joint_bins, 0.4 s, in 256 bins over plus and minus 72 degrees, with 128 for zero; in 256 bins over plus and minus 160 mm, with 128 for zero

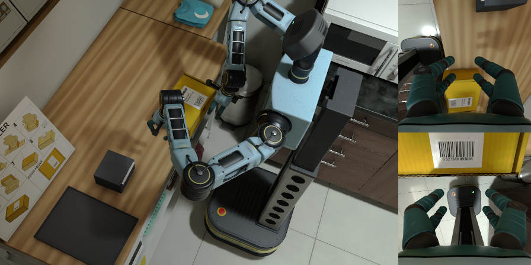R joints 112 11 -120 130 -98 63 33, 300 -22 84, 18 -3 -98, -10 -99 2, 72, tips 19 -44 131, 19 44 131, -19 44 131, -19 -44 131. L joints 102 63 -100 121 -92 83 54, 439 229 171, 14 -1 -99, 99 -7 14, 34, tips 18 25 131, 19 -25 132, -19 -25 131, -19 25 131. Torso joints 738. Base. Camera 103 979 1520, 13 -51 -85, -92 -38 8

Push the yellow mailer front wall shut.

122 124 125 115 126 126 122 164 128 128 128 128 128 128 128 128 128 128 128 128 128 128 128 128 128 128 128 77 128 128 128 128 128 128 128 128 128 128 128 128 128 128 128 128
